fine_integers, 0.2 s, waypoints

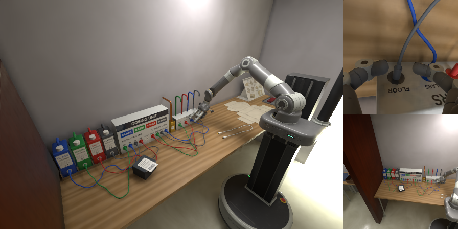R 125 -650 57, 24 -16 -96, 97 13 22, 39, tips 0 -32 159, 30 124 157, 0 30 160, -30 124 157. Base. Camera 1124 269 841, -51 -71 -48, -81 59 -1
12504,-65024,5651,19004,21224,615,3887,0,-3227,15866,3034,12443,15697,0,2990,16033,-3034,12424,15681,0,0,0

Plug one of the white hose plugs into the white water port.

12004,-64114,7731,18998,21225,612,3857,0,-3223,15841,3034,12490,15653,0,2910,16004,-3034,12448,15657,30,0,1
